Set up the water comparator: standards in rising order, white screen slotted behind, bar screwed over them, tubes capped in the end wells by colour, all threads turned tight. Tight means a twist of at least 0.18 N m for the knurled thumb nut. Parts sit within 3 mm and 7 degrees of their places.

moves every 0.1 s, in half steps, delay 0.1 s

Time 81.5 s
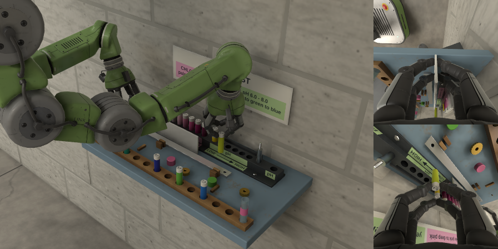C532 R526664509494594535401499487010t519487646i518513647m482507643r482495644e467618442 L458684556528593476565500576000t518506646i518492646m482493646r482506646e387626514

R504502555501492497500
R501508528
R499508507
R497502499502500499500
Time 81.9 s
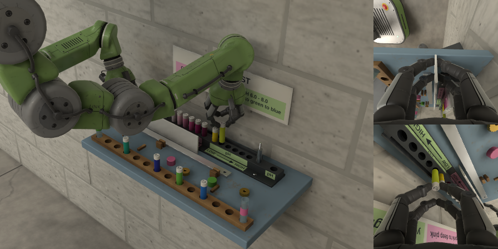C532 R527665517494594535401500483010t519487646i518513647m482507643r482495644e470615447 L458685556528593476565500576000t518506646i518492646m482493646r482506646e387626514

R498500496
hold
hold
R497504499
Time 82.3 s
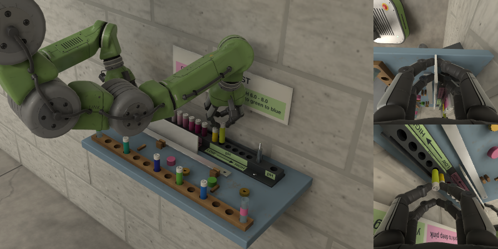C532 R527666517494593535401500483010t519487646i518513647m482507643r482495644e470615447 L458684556528593476565500576000t518506646i518492646m482493646r482506646e387626514

R497510499
R497518497
R497524497
R497524499
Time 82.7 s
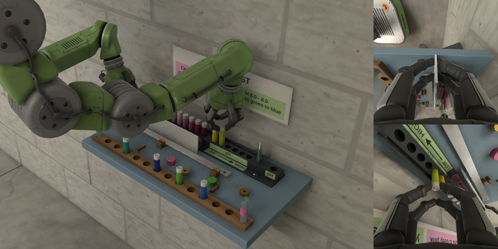C532 R527669517494593535401500483010t519487646i518513647m482507643r482495644e470617447 L458684556528593476565500576000t518506646i518492646m482493646r482506646e387626514

R497520499
R499510498
hold
hold
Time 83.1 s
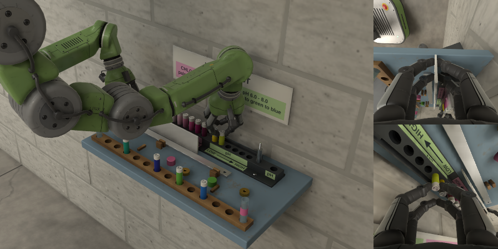C532 R527672517494593535401500483010t519487646i518513647m482507643r482495644e470617447 L458684556528593476565500576000t518506646i518492646m482493646r482506646e387626514

hold
R497498499t500506498i500491497m500496499r500504498
Rt500501500i500499500m500499500r500501500
Rt500499500i500501500m500501500r500499500
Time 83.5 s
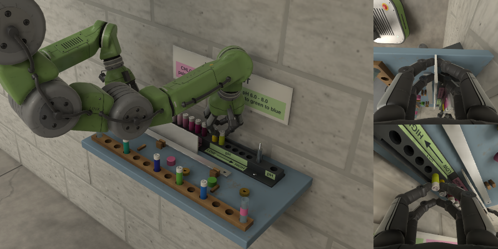C532 R527672517494593535401500483011t519486647i518514647m482507644r482494644e470617447 L458684556528593476565500576000t518506646i518492646m482493646r482506646e387626514

R497494499t500499500i500502500m500502500r500498500
R497480497t500498500r500498500
R492466492t500497500i500502500m500503500r500497500
R480466474500502500500t500496499i500504499m500506501r500492501
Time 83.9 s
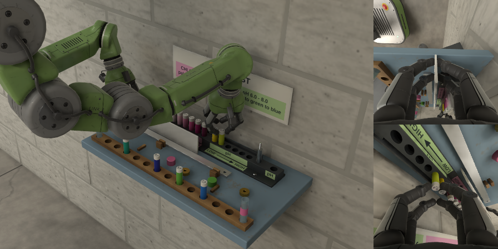C532 R526669516494593535401500483016t519484647i518516647m482509644r482492644e469617446 L458685556528593476565500576000t518506646i518492646m482493646r482506646e387626514

R462474451500506500500m500508502r500491502
R446488430500510500500t500498500i500502500m500507502r500492502
R435498415500514500500r500494501
R432506407501518502500m500503501
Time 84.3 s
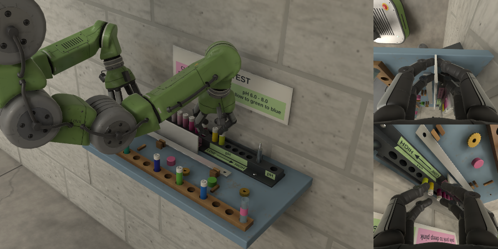C532 R517666503497593536401501490023t519481647i518519647m482517646r482483646e457623436 L458684556528593476565500576000t518506646i518492646m482493646r482506646e387626514

R431510406499520503500
R434512407499522503500
R438512411498522501500
R448512429498518501500r500500501
